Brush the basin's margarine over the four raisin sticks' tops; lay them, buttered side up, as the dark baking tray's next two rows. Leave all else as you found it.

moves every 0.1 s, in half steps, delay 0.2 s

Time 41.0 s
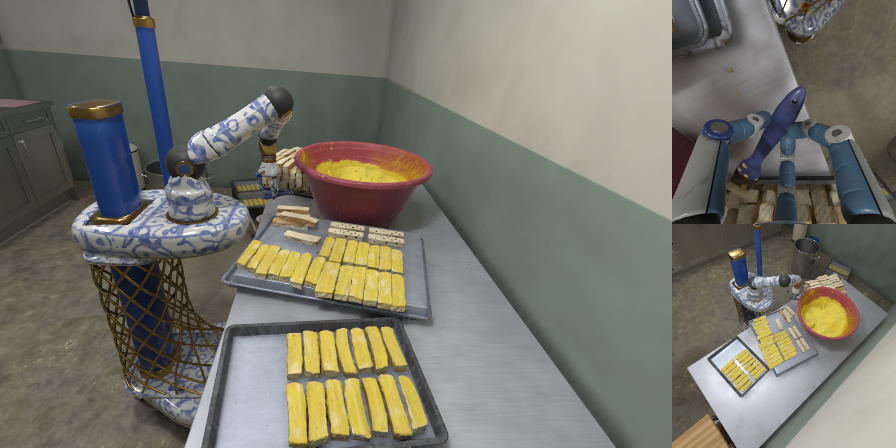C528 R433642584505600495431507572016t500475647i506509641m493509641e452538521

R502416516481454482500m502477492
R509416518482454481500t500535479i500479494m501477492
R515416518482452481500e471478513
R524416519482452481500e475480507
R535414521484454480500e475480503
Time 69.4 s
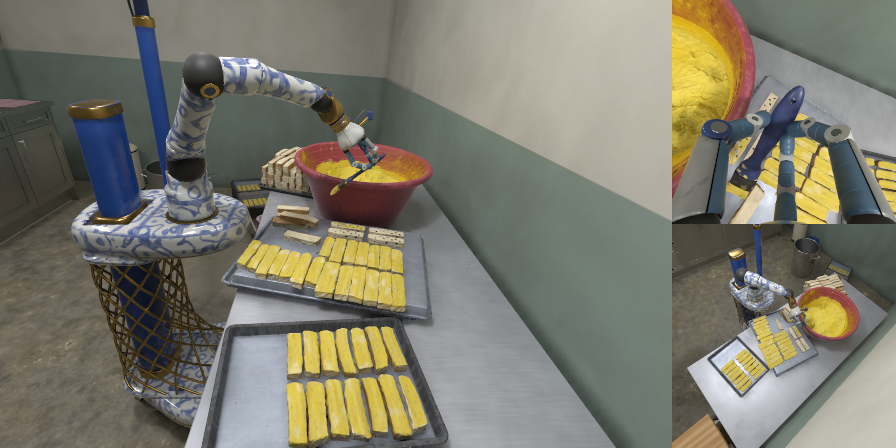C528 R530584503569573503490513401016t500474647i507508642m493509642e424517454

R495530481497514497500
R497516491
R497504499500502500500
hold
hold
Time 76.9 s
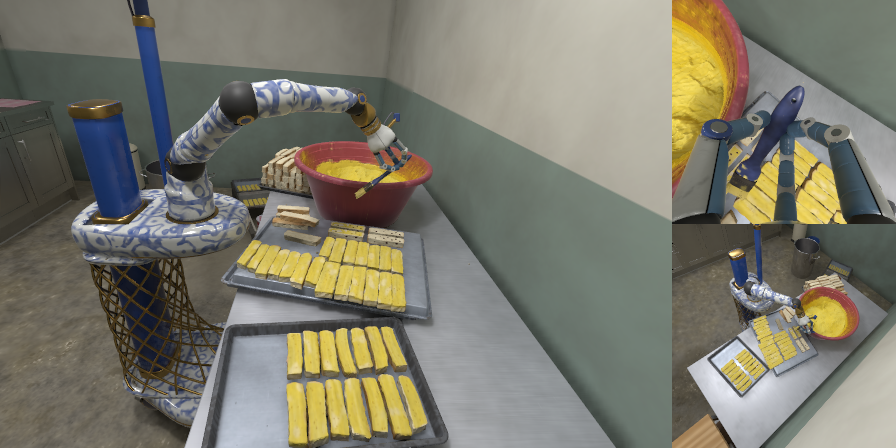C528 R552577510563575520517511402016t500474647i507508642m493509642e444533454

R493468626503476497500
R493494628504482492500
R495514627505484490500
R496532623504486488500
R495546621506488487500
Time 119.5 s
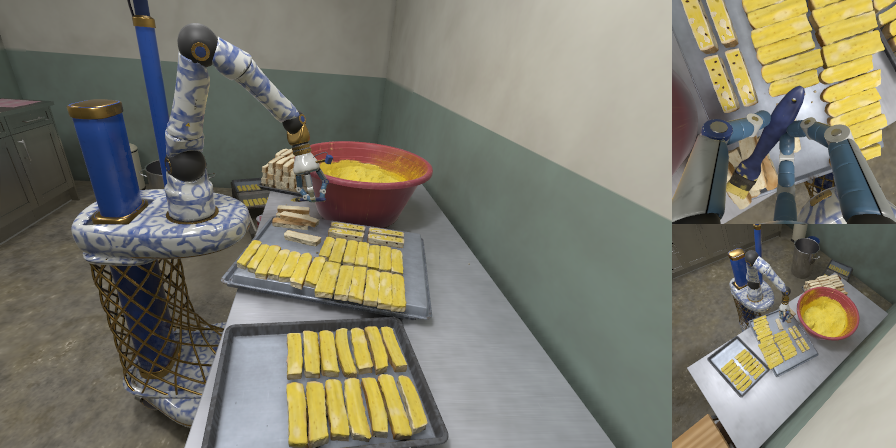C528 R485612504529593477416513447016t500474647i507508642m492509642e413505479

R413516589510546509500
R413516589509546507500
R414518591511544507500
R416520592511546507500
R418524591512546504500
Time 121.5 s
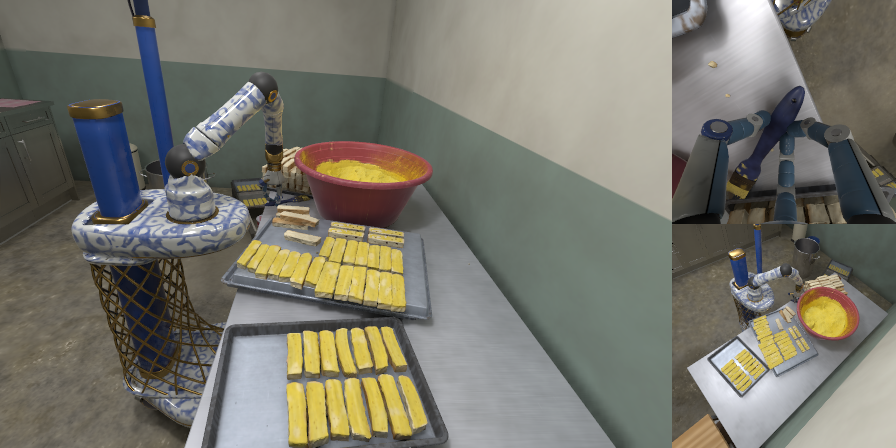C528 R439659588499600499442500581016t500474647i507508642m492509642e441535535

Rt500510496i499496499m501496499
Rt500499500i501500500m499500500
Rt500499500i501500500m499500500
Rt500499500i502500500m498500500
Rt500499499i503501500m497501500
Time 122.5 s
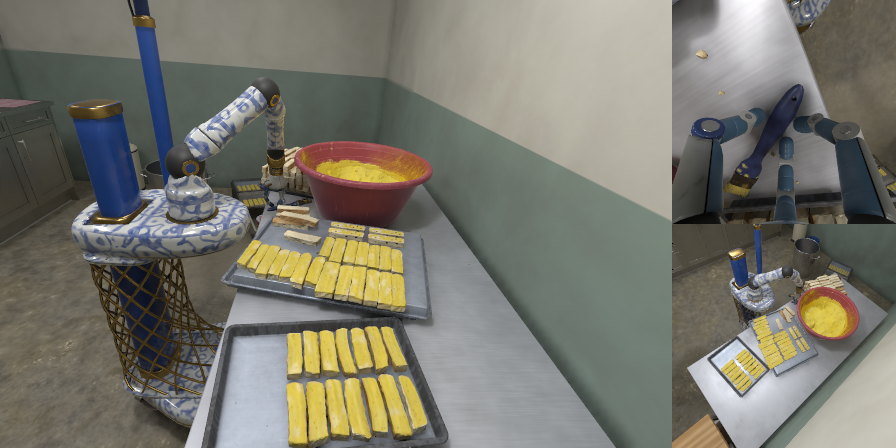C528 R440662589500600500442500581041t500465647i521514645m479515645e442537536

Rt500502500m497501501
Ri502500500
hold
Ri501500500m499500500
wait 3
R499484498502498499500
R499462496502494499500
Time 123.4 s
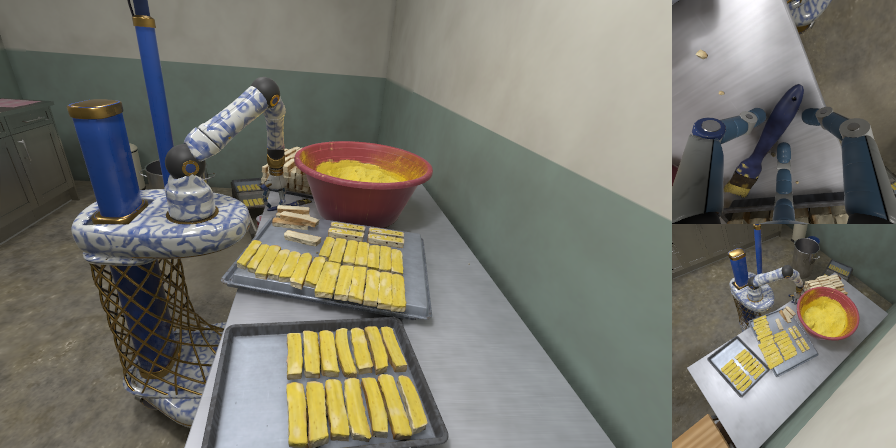C528 R440662589500600500442500581048t500468647i527516646m472516647e442537536

R493432488501484497500
R491408476502472495500t500498500i503501500m498501500e482440438
R491398458502462493500t500492500i508504500m493504500
R499398443498458490500t500487500i512507500m488507500
R508408427493460488500t500483500i515509500m485509500
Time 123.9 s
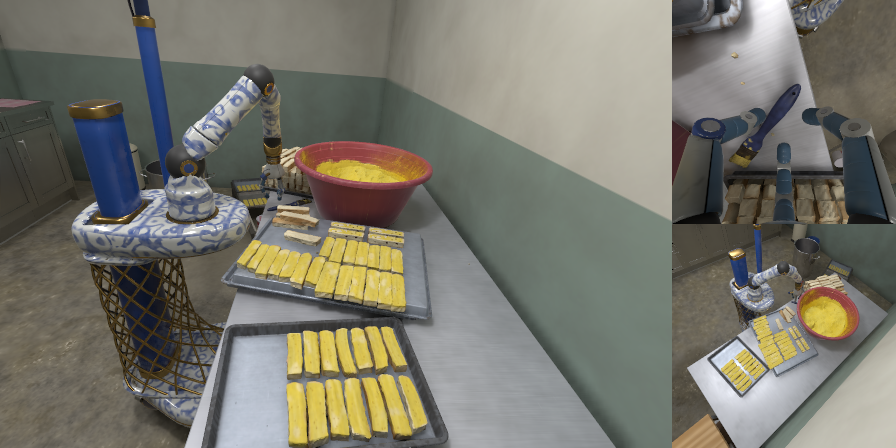C528 R439643584504600503427501568053t500465647i530517646m470517647e437523523

R520420414486468486500t500482500i516509500m484509500
R534434405480478486500t500482500i516509500m484509500
R544448403475486484500t500487500i512507500m488507500
R554460402472492480500
R560470402472496480500
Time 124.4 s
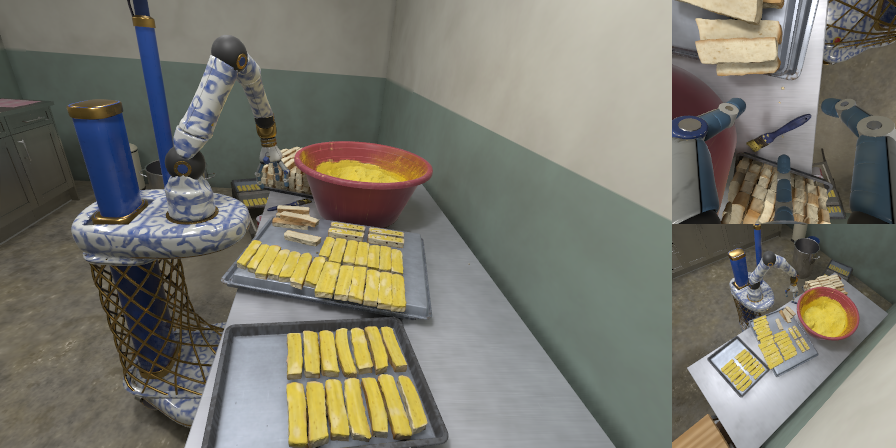C528 R444624563516599495413516547100t500441647i550529647m450529647e424510507

R566480401474498480500
R571486402475500477500
R574492405475498477500
R577498408477498478500
R582506411479496478500
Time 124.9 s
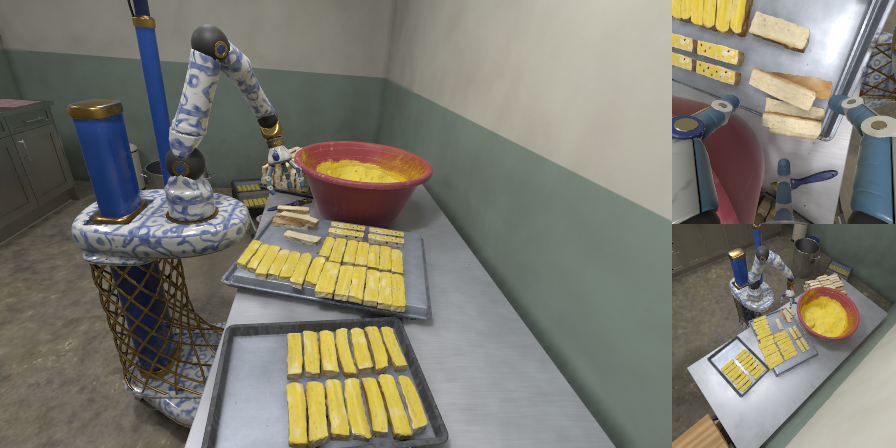C528 R464618534536589472418544536110t500437647i555532647m445531647e413505500

R585510412481496477500
R587512417483494476500
R590516420484492474500e553520487
R593520428486488473500
R598524437488484472500
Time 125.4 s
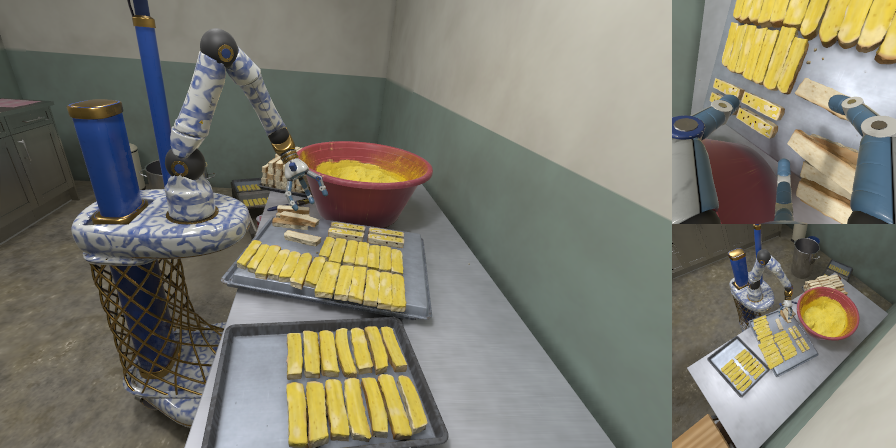C528 R488620511554575461427565523110t500437647i555532647m445531647e422508498

R597524456492480471500
R589524481497476469500
R576524517504470469500
R563522550508466469500
R544522567512468474500
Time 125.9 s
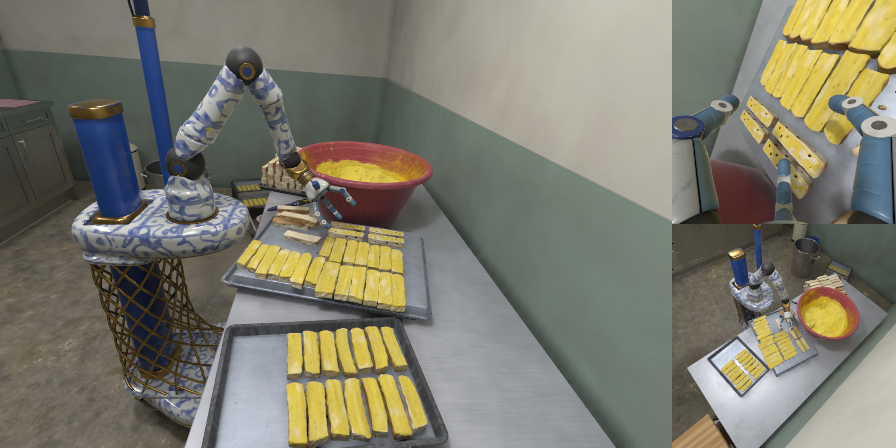C528 R513626503577556470443582508110t500437647i555532647m446531647e440518494

R525524568513474483500
R511524549509482490500
R505524530504488494500
hold
R501504504502498499500
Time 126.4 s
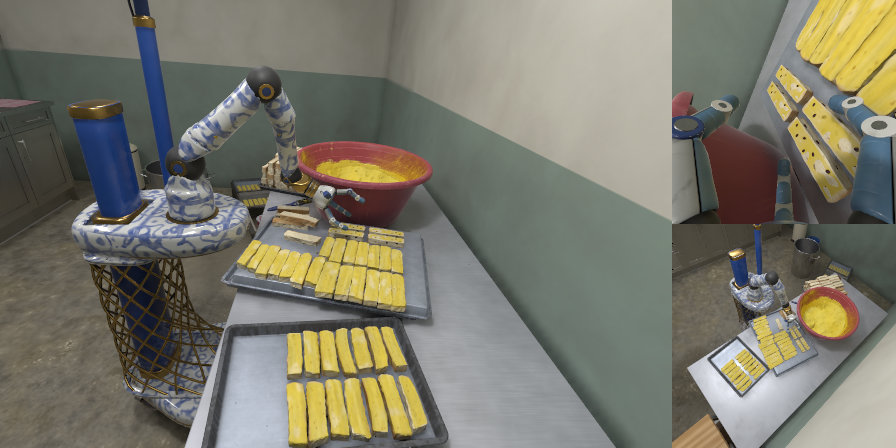C528 R520632517588546490454589504110t500437647i555532647m445531647e451528494

hold
hold
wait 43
R499496498
R499494498
R499510498500502500500
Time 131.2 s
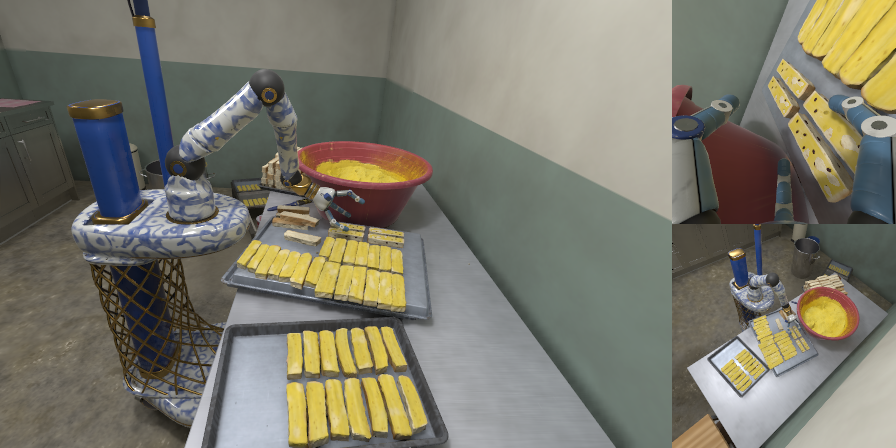C528 R520632518588546492454589505110t500437647i555532647m446531647e451528494

R501530497
R502540499
R500540500
R499532498
R500522500
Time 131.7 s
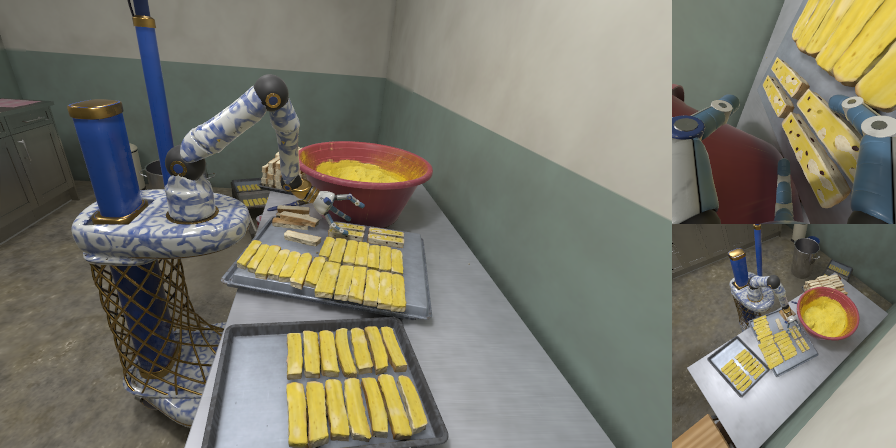C528 R520638517588546491454589505110t500437647i555532647m445531647e456534495

R498512501
hold
hold
Rt500505500i498499500m501499500
R500500500t500511500i493496500m506497500e505504490
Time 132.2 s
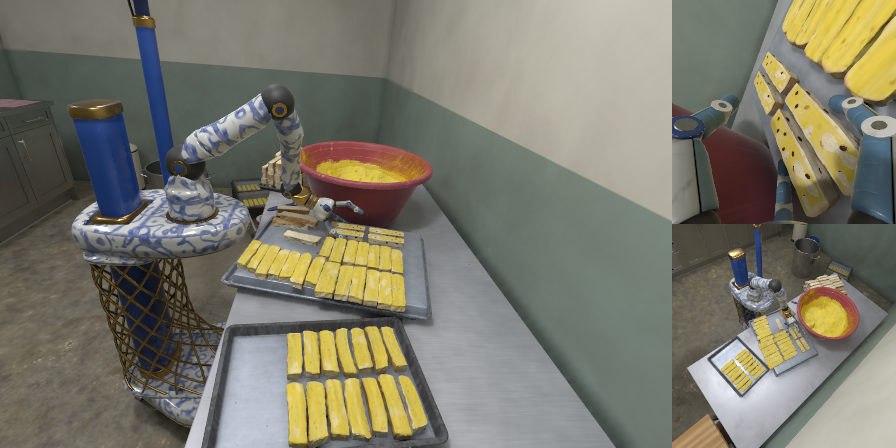C528 R520642517588546491454589505110t500437647i555532647m445531647e458537495

Rt500513500i490494500m509495500e505506483
Ri490494500m509495500
R500500500i490494500m509495500
Rt500502500i490494500m510494500
Rt500503500i490494500m510494500
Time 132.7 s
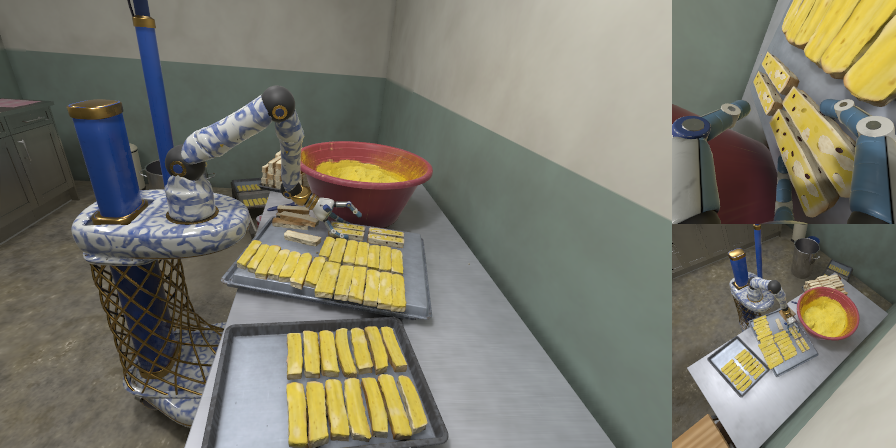C528 R520642517588546491454589505085t500450647i544525647m455526647e459538493

Rt500506500i496498500m510494500
Rt500511500i501501500m499501500
Rt500501499i496499499m504499499
Rt500502499i490496498m507497498
Rt500503498i486493497m513494497
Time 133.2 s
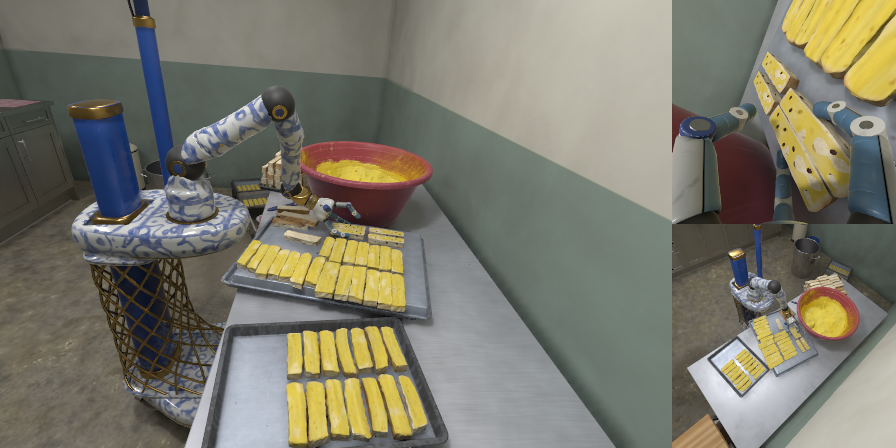C528 R520643517588546491454589505073t500458647i540522647m460522647e459538493

Rt500505499
hold
Rt500501500
hold
hold
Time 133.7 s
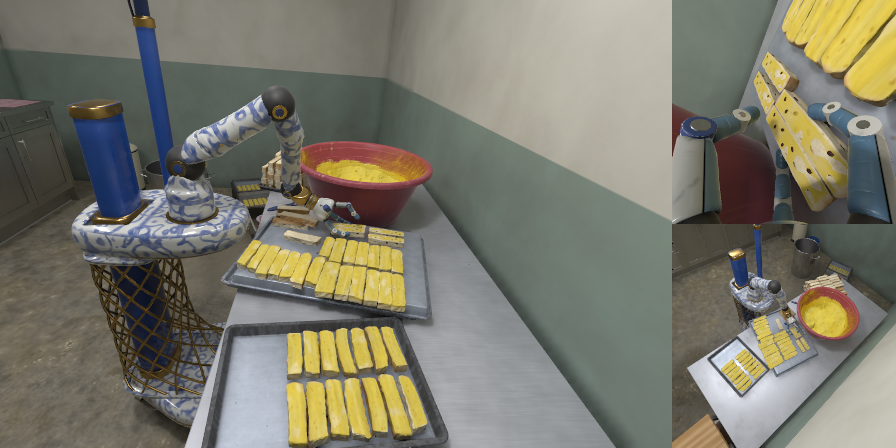C528 R520643517588546491454589505063t500461645i535517646m464518646e459538493

hold
hold
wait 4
Rm508498499
hold
hold
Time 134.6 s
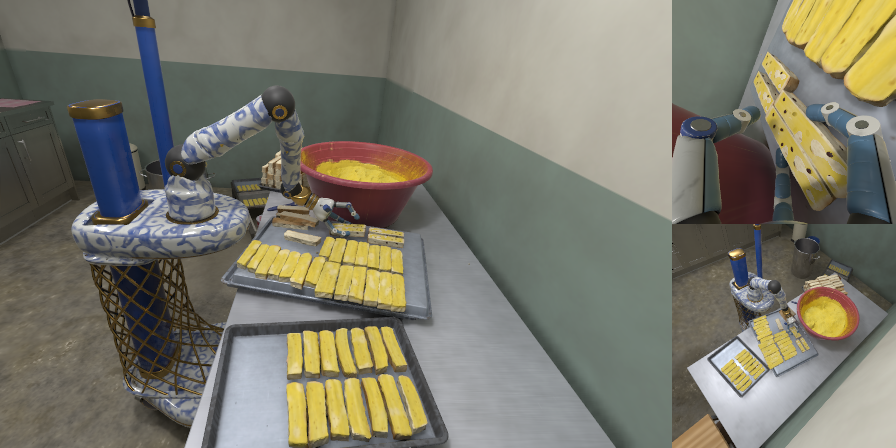C528 R520643517588546491454589505061t500461645i534517645m465518646e459538493

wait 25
R498500501
R498502501e506506487
R498502501
R499502498
R498502501
R498502501
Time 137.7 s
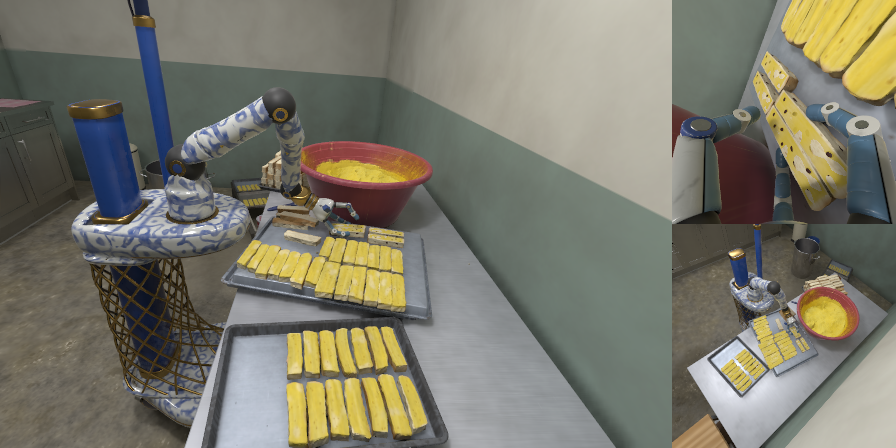C528 R520643517588546491454589505061t500461645i534517645m465518646e460539491

R498502501
hold
R498502501
R497502499
hold
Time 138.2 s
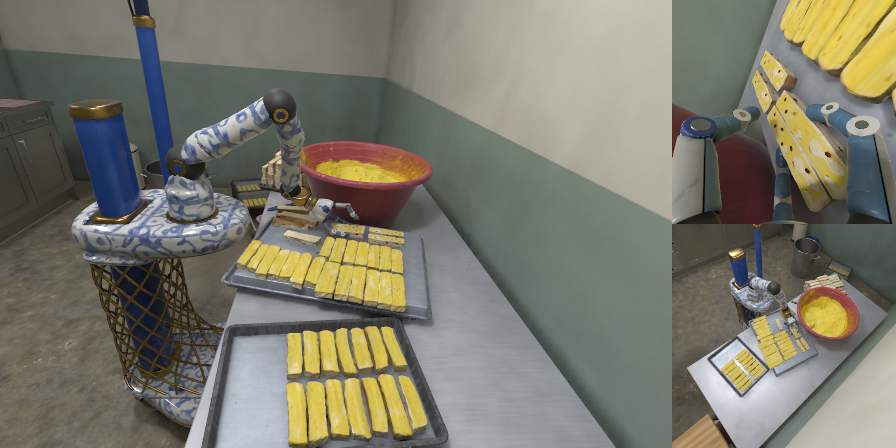C528 R519644517588546491454589505061t500461645i534517645m465518646e460539491

R498500501
R498502501
R498502501
hold
hold
hold
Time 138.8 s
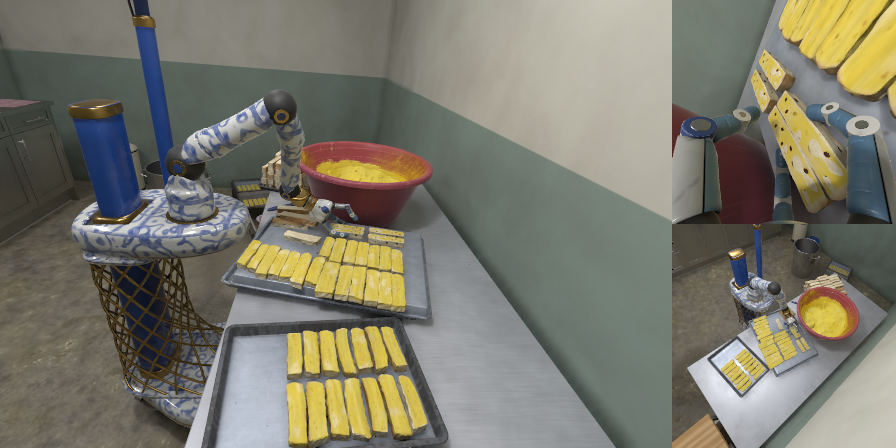C528 R519644517588546491454589505061t500461645i534517645m465517646e460540492

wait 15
R499484496
R496468489500502500500
R490454467499512503500
R487448441499520503500
R481454419499526503500
R478462404499532504500
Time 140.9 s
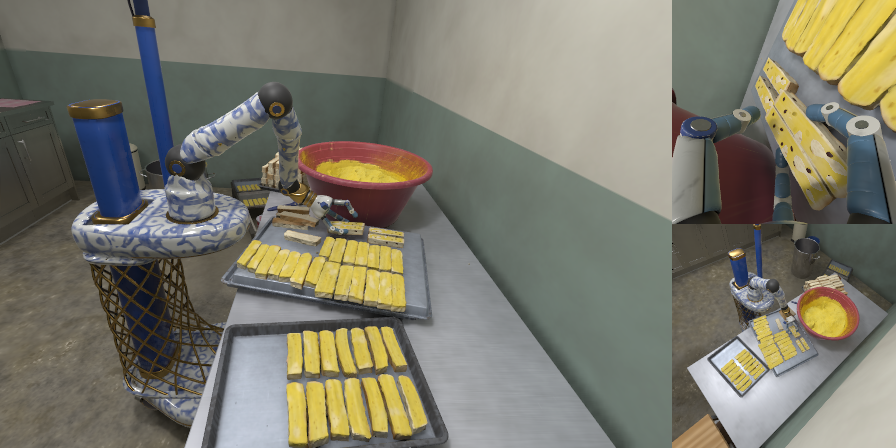C528 R517637512587547486453588507061t500461645i534517645m465517646e454531489

R476470398498534505500
R474476394498534505500
R474482394499534504500
R472486393499534504500
R469488392499534504500
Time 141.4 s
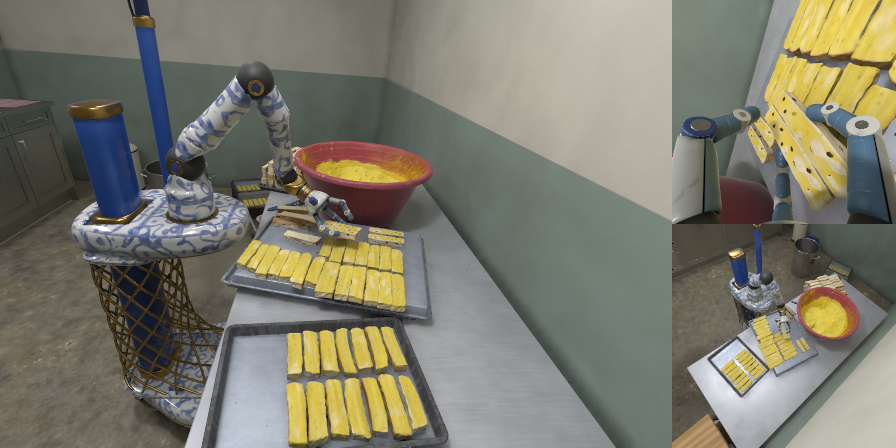C528 R511628485578550462454586520061t500461645i534517645m465517646e443521483

R468490395499532504500
R466494395501530504500
R464496396501530504500
R463498397501530502500
R461500397500528500500
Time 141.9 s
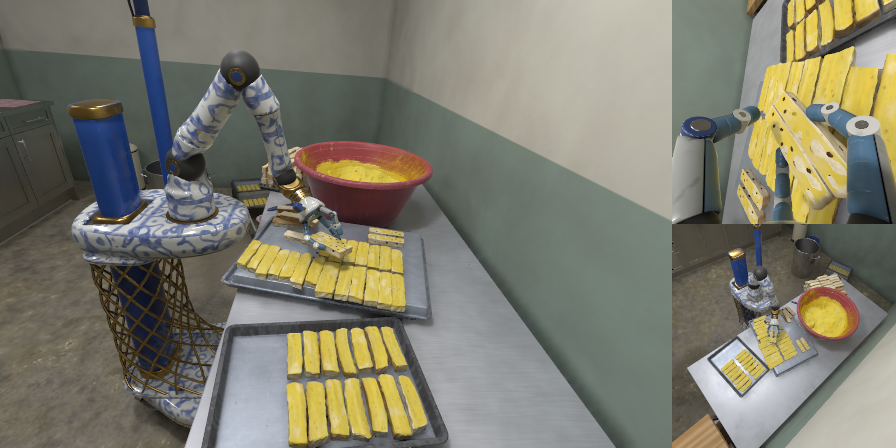C528 R503626459563553444458585532061t500461645i534517645m465517646e437517477

R459504398500526500500
R457506399499524498500
R455510399499524498500
R454514402499522498500
R453518404497522497500
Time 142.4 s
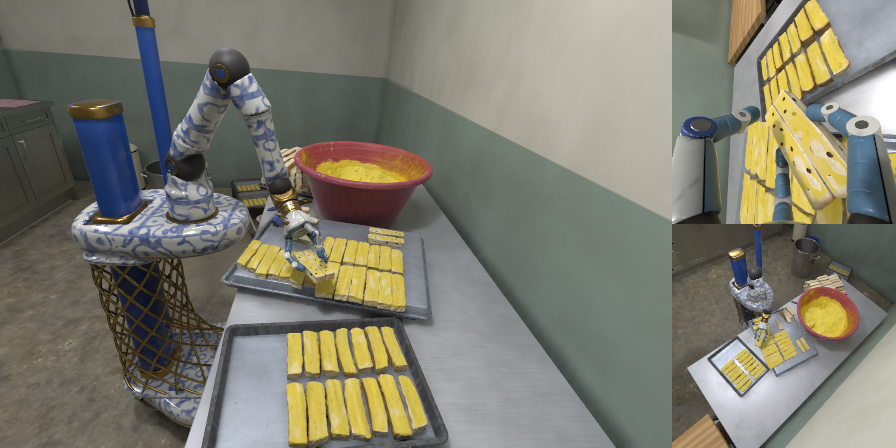C528 R491627430547553430467585542061t500461645i534517645m465517646e433517469

R450522403497522497500
R451526405497520497500e500530442
R450532408494518496500e491538422
R452536413494518496500e479548408
R455540423494516496500e470552405
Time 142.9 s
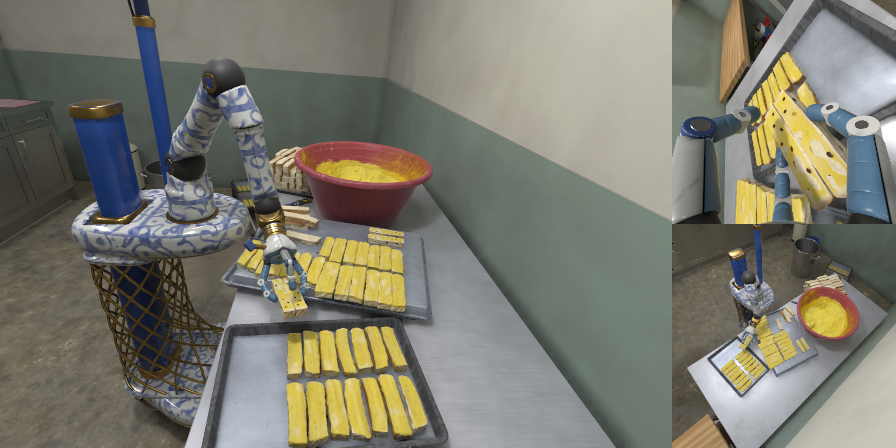C528 R477633401532551420479586546061t500461645i534517645m465517646e432524452

R463540439495512498500e469554415
R475540456497508497500e472552429
R487534475497504499500e481544447
R492526490e490532467
R497514497500500500500e496516484
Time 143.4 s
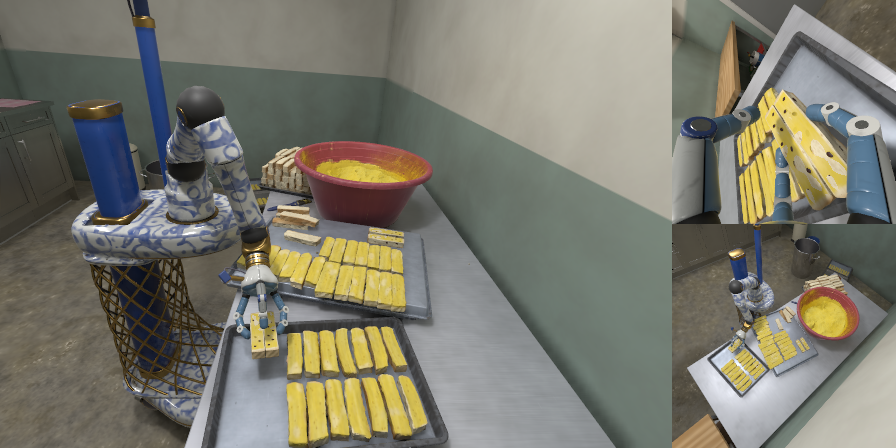C528 R467644384524547415488588545061t500461645i534517645m465517646e425538431

Re498506494
hold
hold
hold
hold
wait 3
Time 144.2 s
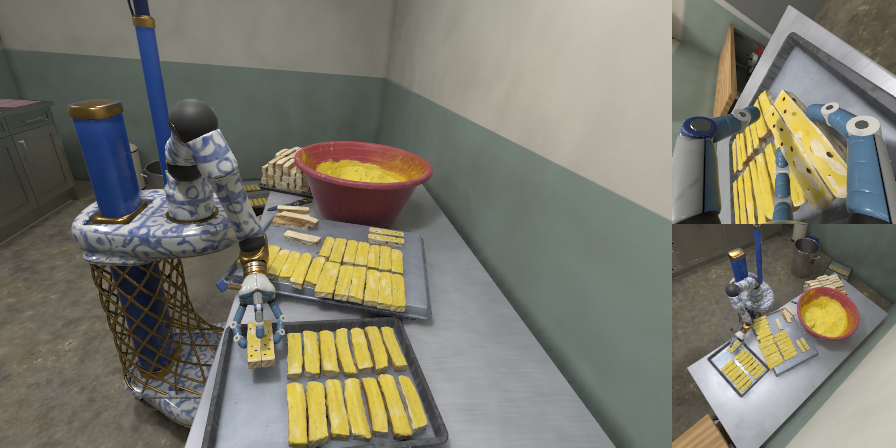C528 R466646383524546415488589545061t500461645i534517645m465517646e425540429

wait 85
R499496498504504501500
R501494496507506502500
R501496496510508503500
R501502496511508502500
R501518496511506500500
R501534497506504500500
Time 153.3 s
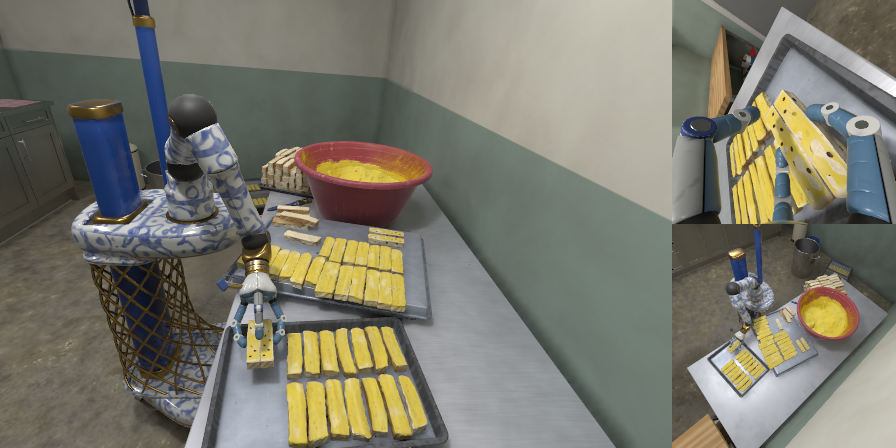C528 R466646382519552417489585551061t500461645i534517645m465517646e424538430

R501542497
R500540500503502501500
R500530500
R501520502500500500500
R500510500t500497501i497501500m503501500
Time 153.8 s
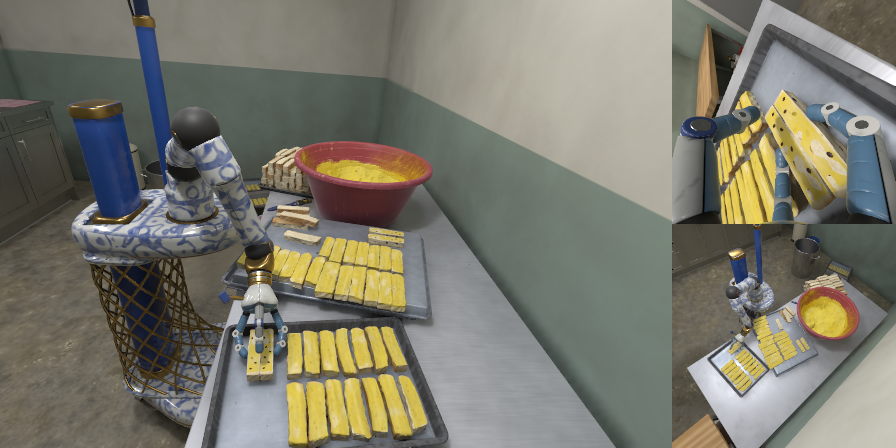C528 R466656382516555418490583554061t500461645i534517645m465517646e426545427

Rt500491501i505506501m496505500
Rt500487501i510509501m491508500
Ri511508500m490508500
Ri508505500
Ri503502500m497502500
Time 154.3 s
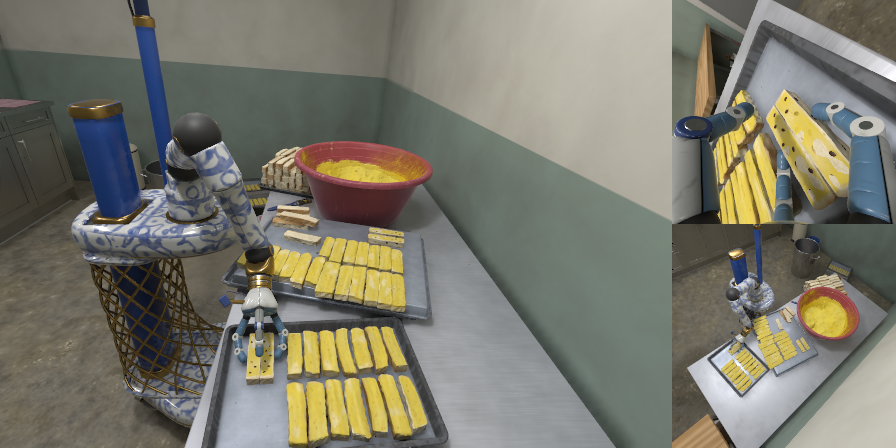C528 R466657382516555418490584554082t500450647i542524646m458524646e427547426

hold
hold
R498498501
R497496499
R495496498
R495496498
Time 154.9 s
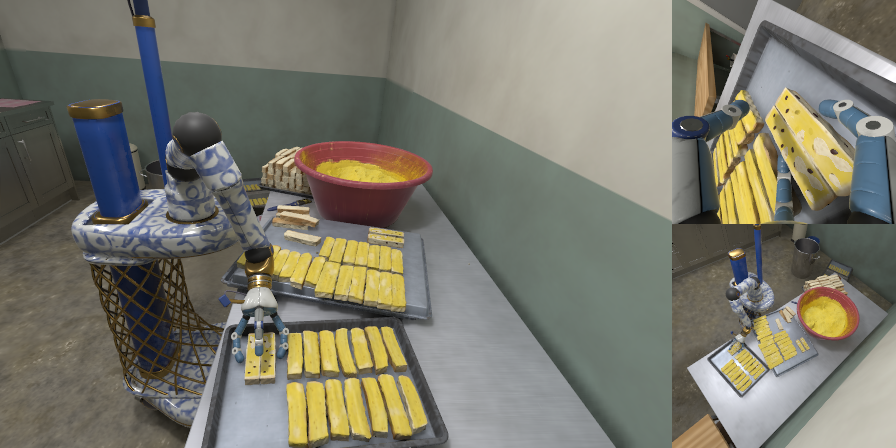C528 R466657382516555418490584554088t500448647i545526646m455526646e427546426

R495496498
R494496496
R494496496
R497496497
R497494499503502490500e476502487
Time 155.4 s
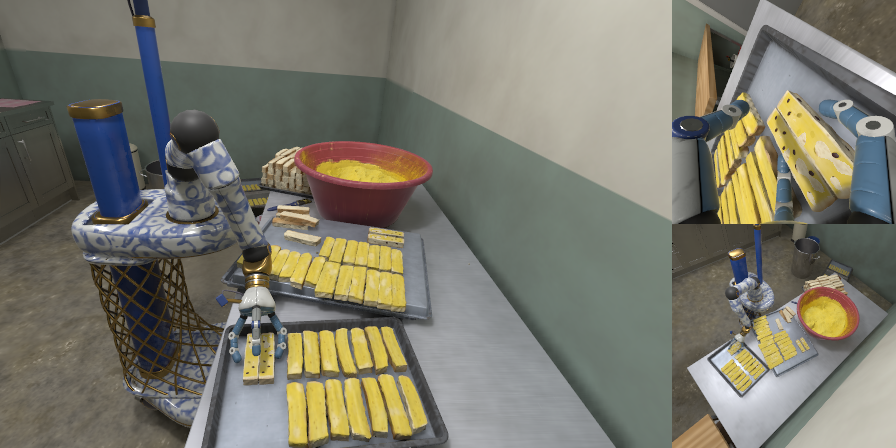C528 R465656381516555418490583554088t500448647i545526646m455526646e426545426

R498492501505506479500e454506472
R498490501505506473500e443512467
R504492501503504473500e446516469
R511494502503504478500e459518474
R516494503503502484500e475516484
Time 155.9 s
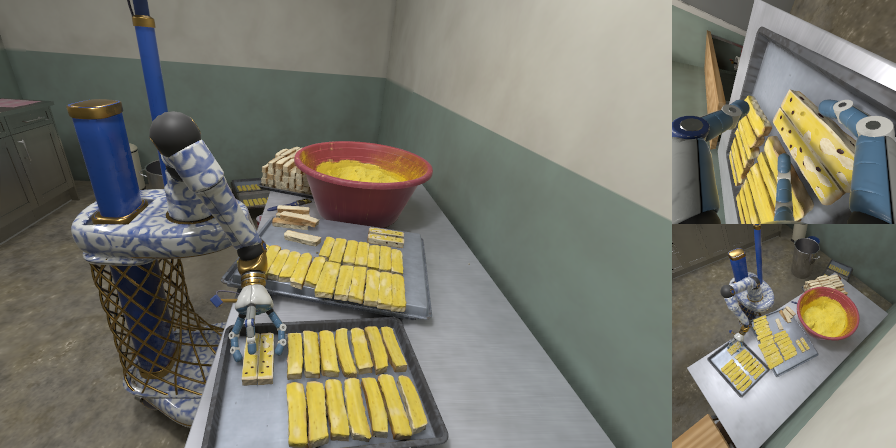C528 R465654381522555419505582557088t500448647i545526646m455526646e417546422

R518496502501500491500e488514490
R518498502e495514491
R513500502e495516491
R507502502e493514492
Re494508494
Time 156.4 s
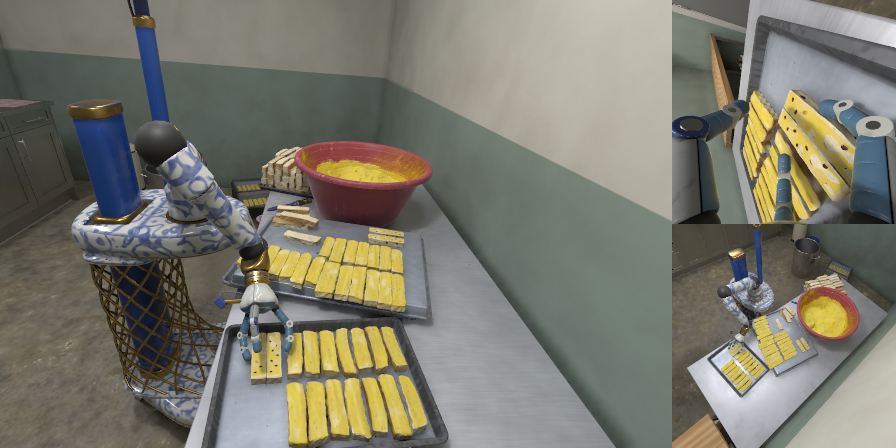C528 R469653381526553419514580558088t500448647i545526646m455526646e411550417

hold
hold
hold
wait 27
R501480502e483492500
R503458509500496500500e466484500
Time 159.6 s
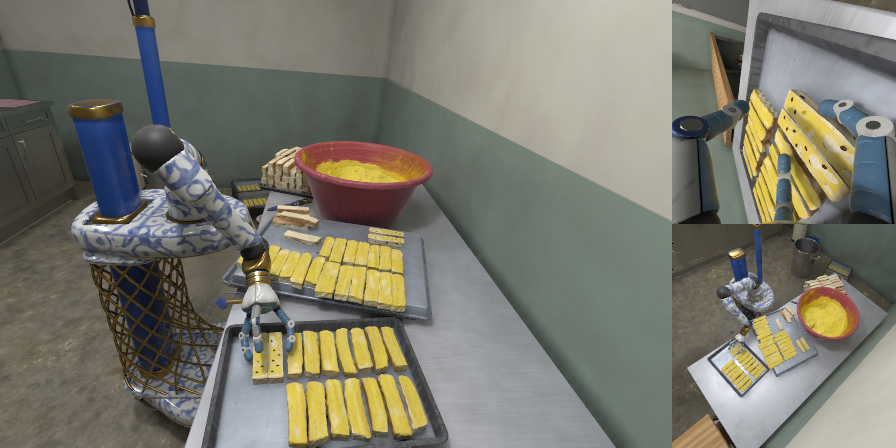C528 R470653381526553419513581558088t500448647i545526646m455526646e410552416

R517440528499488503500e460478502
R535428549495480504500e478462515
R551432571493470505500e503454526
R564446588491464505500t500497500i502501500m498501500
R569458592491462505500t500492500i507504500m493504500
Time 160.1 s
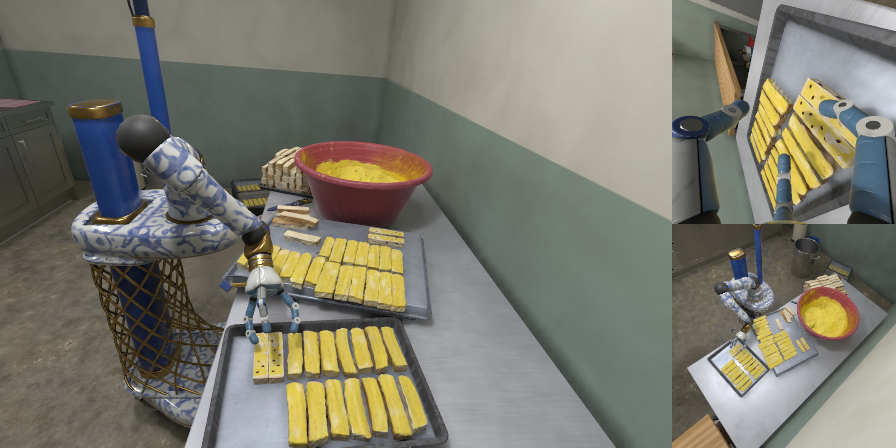C528 R475639389534552422505582557088t500448647i545526646m455526646e404543419

R573464595491460505500t500489500i510506500m490506500
R573468597492460503500t500491500
R574474599492462503500
R574478599492462501500m498501500
R574482599492460501500
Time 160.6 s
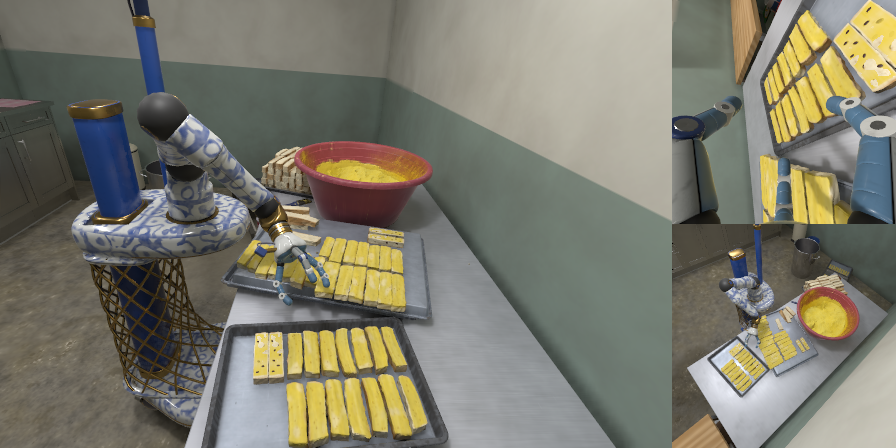C528 R495628415558549434482586548109t500437647i554531647m446532647e415537427

R571486597492460501500
R572490599494462500500
R573494601495462498500
R573496601495462498500
R571498602495464498500
